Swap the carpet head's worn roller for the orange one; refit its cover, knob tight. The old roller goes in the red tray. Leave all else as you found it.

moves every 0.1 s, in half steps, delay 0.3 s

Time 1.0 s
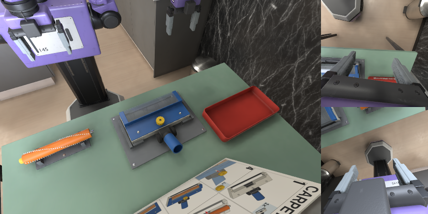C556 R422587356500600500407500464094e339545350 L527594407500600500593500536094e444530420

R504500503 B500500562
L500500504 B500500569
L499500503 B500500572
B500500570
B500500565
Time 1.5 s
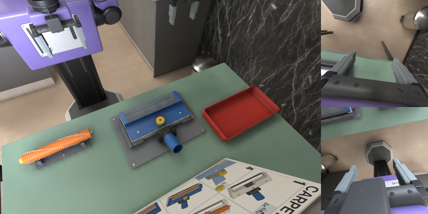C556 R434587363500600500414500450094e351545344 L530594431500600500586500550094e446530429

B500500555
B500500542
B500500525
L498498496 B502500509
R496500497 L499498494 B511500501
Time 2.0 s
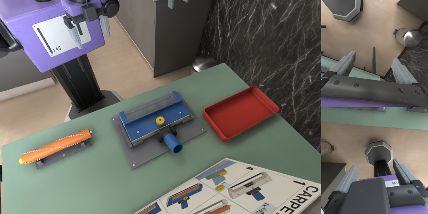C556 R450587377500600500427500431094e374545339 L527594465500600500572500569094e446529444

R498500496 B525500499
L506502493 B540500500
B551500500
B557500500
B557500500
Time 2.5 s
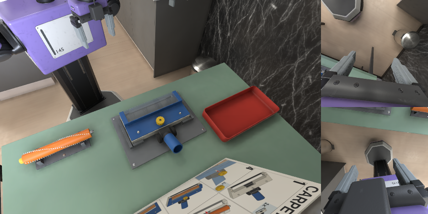C556 R455587375501600500430500429094e382545336 L530593464500600500570500571094e449530443

B553500501
B543500501
B530500501
B514500499
B503500492
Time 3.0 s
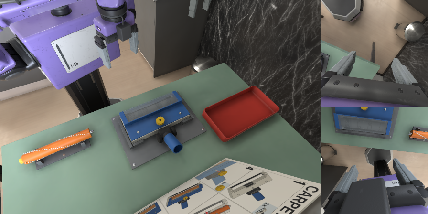C556 R477587354500600500430500429094e402545316 L551594444500600500570500571094e469530424

B499500476
B499500458
R501502493 L501500493 B500500444
R500502491 B500500436
L500500496 B500500433
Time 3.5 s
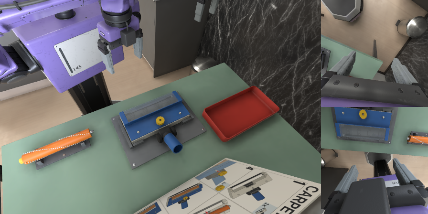C556 R478587348500600500427500432094e405545311 L556593435500600500573500568094e475530417

B500500437
B500500448
L501500502 B500500463
B500500481
R504500503 L502500504
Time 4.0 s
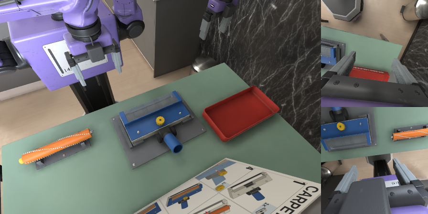C556 R462587334500600500413500450094e383545315 L558593401500600500587500550094e475530402

L501500506
hold
hold
hold
hold
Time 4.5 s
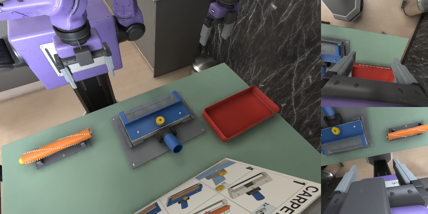C556 R459587332500600500411500455094e377545317 L558594394500600500589500546094e474530398

hold
R493506494500524500497 L503512483500522500496e502506481
R486512489500550500500 L504526463500546500489e508508474
R475522481500584500495 L508542437500576500500e517508479
R470526474500604500490 L511554420500598500493e527504492
R467530472500620500500 L513562412500612500500e537504498
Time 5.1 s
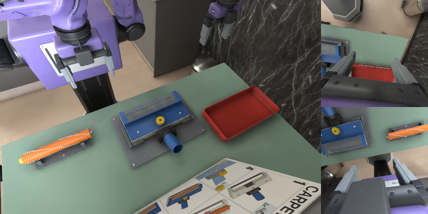C556 R459587332500600500410500457091e377545317 L558594394500600500590500543092e475530398

R466530474500624500495 L512564408500616500500e543504497
R466532474500626500500 L505560407497618499500e541504498
R465530472500626500495 L496556407497620499497
R464530471500628500500 L480548410497620499500
R462530471500628500495 L463540413499620498494
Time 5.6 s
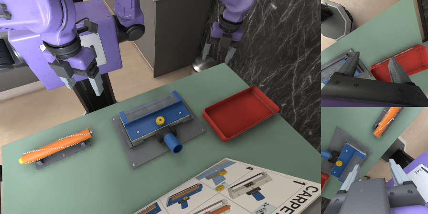C556 R452593326500600500406500534076e370547314 L560606377499600501596501471076e481531395

R463532473500626500500 L441530417499618498500e500496509
R463532473500626500495 L423520421497618499494e488494512
R465530472500626500500 L408510428498612501500
R465530472500628500495 L400504434498608501495
R465530472500628500500 L395500437500606500500
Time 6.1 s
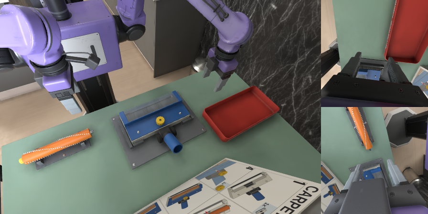C556 R444600320500600500477500597066e361549312 L555617357500600501534501406067e487532396

R465530472500626500500 L393500438498604501500e483492521
R465532472500626500500 L391500439500604500500e489494514
R465532472501626502500 L392500441498604501500
R465532472501628502500 L392502441501606502500e537500518
R465530472501626502500 L397504442499608503500e577508517
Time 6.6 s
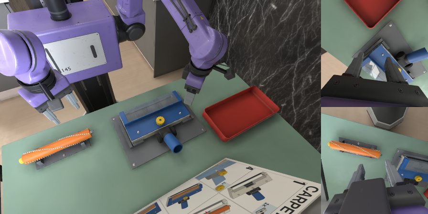C556 R436607314501600500569499573056e352552311 L533618341500600500451501413056e483530400

R467530472498626501500 L418512453499608503500e612522516
R467530472498626501500 L442520466499604503500e629536510
R467530473498624501500 L471524481498584501500e620544505
R468528475501616502500 L489522490498562501500e597542505
R473524480501596502500 L499514498498534501500e560528505
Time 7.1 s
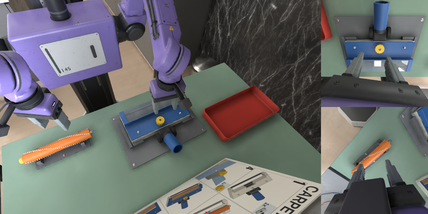C556 R428615307500600500598500483056e344555310 L510619328500600501402501478056e493530403

R480516485500570500500 Le528514502
R488510493500540500500
L498500501500500500500
hold
hold
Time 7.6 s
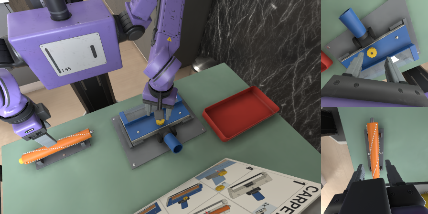C556 R422620302500600500554500416056e339558311 L506623326500600500403500523056e511538404

L506518499500500500488e518512496
L512538501e534526493
L514552502e544534490
L512554501e544536490
L506548499e540534490
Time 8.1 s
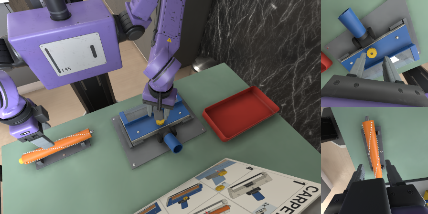C556 R421621302500600500548500412056e338559311 L506625326500600500403500523044e512538404

L503540501e536532492
R500500500 L500524500e522522496
L500512500
hold
L500500500500500500460
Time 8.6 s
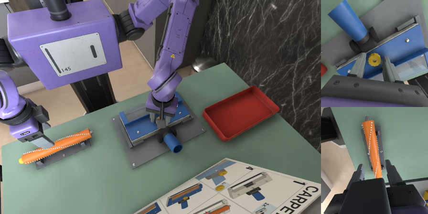C556 R421621302500600500548500412056e338559311 L508635326500600500403500523044e521546402

L500500500500500500460
L500500500500500500460
L500500500500500500490
L500500500500500500490
L500500500500500500490
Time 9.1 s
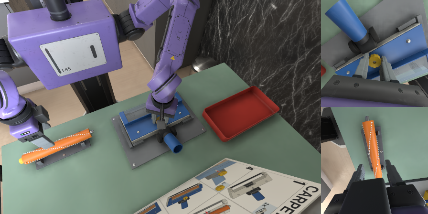C556 R421621302500600500548500412056e338559311 L508636326500600500403500523030e523547401

hold
hold
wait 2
L500500500500454500500e500498500
L500500500500406500500
L500500500500372500500
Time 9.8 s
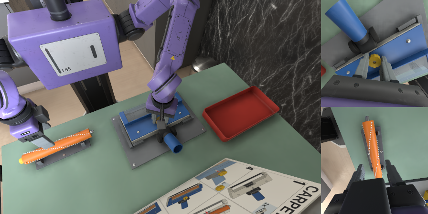C556 R421621302500600500548500412056e338559311 L508636326500600500403500523030e523547401

L500500500500366500500
L500500500500366500500
L500500500500366500500
L500500500500366500500
L500500500500366500500
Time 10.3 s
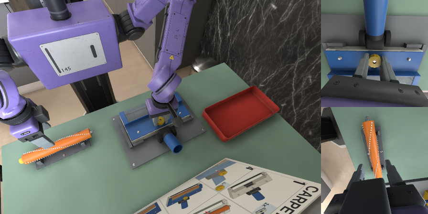C556 R421621302500600500548500412056e338559311 L508636326500600500409500458030e517543400

L500500500500366500500
L500500500500366500500
L500500500500366500500
L500500500502368499500
L500500500502368499500
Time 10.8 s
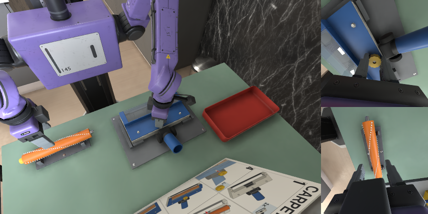C556 R421621302500600500548500412056e338559311 L508636326500600500491500400030e501535396

L500500500502366499500e423500472
L500500500502366499500
L500500500502366499500e441506477
L502500499500368500500e467506487
L502500499501366502500e486502493
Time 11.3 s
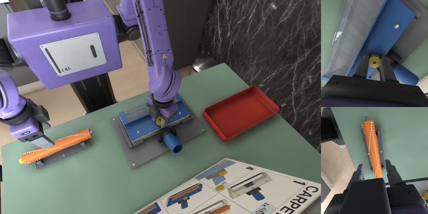C556 R421621302500600500548500412056e338559311 L508636326500600499581500442030e485533391

L502500499501366502500e496502497
L500500500501366502500e500500500
L500500500500366500500e503500501
L500500500500366500500e503498501
L500500500500366500500e503498501
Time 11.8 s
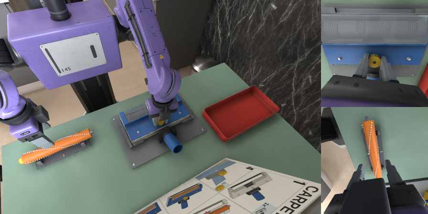C556 R421621302500600500548500412056e338559311 L508636326500600500591500541030e476534388

L500500500500366500500e501500502
L500500500498366501500e501500502
L500500500498372501500e498500501
L500500500498412501500
L500500500498456501500
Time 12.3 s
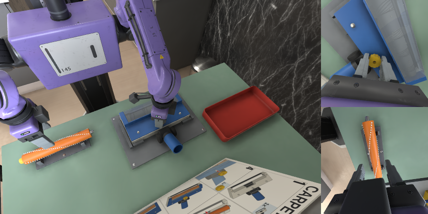C556 R421621302500600500548500412056e338559311 L508636326500600500510500599030e477534388

hold
hold
hold
L501500502500500500512
hold
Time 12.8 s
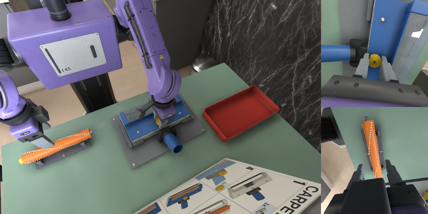C556 R421621302500600500548500412056e338559311 L508636326500600500452500588030e476534387

hold
hold
L499498498498526501500
L500500500498570501500
L500500500500608500500
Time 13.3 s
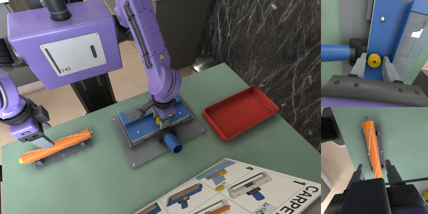C556 R421621302500600500548500412056e338559311 L508636326500600501452500588042e476534387

L501500502500628500500e571496524
L500500500500634500500
L500500500500634500500
L500500500500634500500
L500498500500634500500
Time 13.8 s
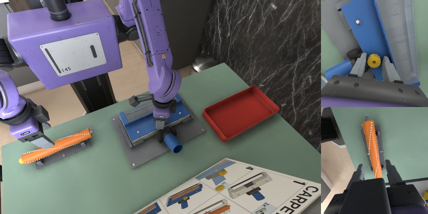C556 R421621302500600500548500412056e338559311 L508636326500600500516500599042e484533391

L500500500500634500500e577520523
L500500500500632500500
L500500500500632500500
L500500500500634500500
L500500500500634500500e573538519
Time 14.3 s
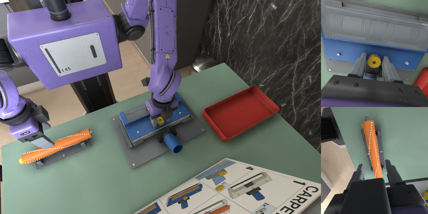C556 R421621302500600500548500412056e338559311 L508636326500600500594500535042e501535396

L500500500500634500500
L500500500500632500500
L500500500500632500500
L500500500500634500500e558550510
L500500500500634500500
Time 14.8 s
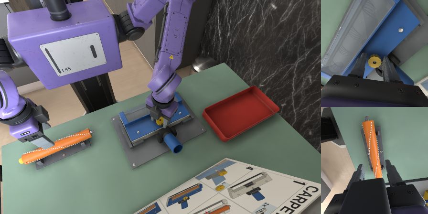C556 R421621302500600500548500412056e338559311 L508636326500600500577500437042e517543400

L500500500498634501500
L500500500498632501500
L500500500500634500500e537550504
L500500500500634500500
L500500500500608500500
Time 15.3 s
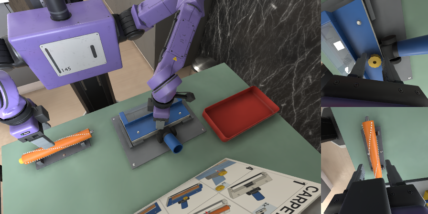C556 R421621302500600500548500412056e338559311 L508636326500600500484500401042e529554402

L500500500500564500500
hold
hold
L500500500500500500460
L500500500500500500460
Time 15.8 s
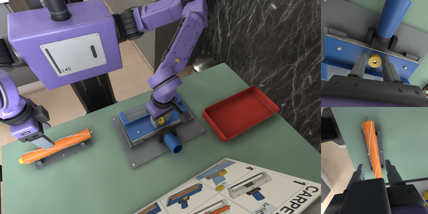C556 R422621302500600500548500412056e338559311 L508636326500600500418500442042e536563403

L500500500500500500469
hold
L500500500500474500500
L500500500500430500500
L500500500500390500500e479466501
L500500500500370500500
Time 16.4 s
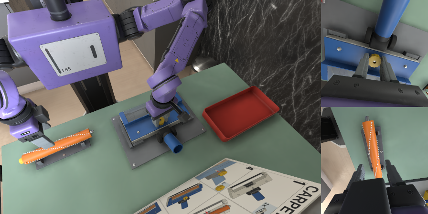C556 R421621302500600500548500412056e338559311 L508636326500600500418500443031e536563403

L500500500500366500500
L500500500500366500500e461454496
L501500502500366500500
L501500502500366500500
L501500502500366500500
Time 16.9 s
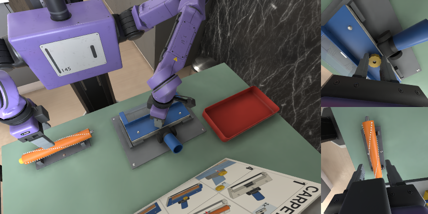C556 R421621302500600500548500412056e338559311 L508636326500600500480500402031e530555403

L501500502502366499500e443454487
L501500502502366499500
L501500502502366499500
L500500500502366499500
L500500500502366499500e429468481
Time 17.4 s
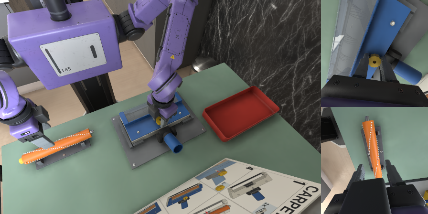C556 R421621302500600500548500412056e338559311 L508636326500600500575500434031e519544401

L500500500500366500500
L500500500500366500500
L500500500500368500500
L500500500500368500500
L500500500500366500500
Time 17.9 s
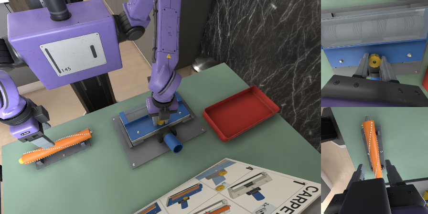C556 R421621302500600500548500412056e338559311 L508636326500600500595500532031e504536397

L500500500500366500500
L500500500500366500500e433500476
L500500500502366499500
L500500500502392499500
L502500499502436499500
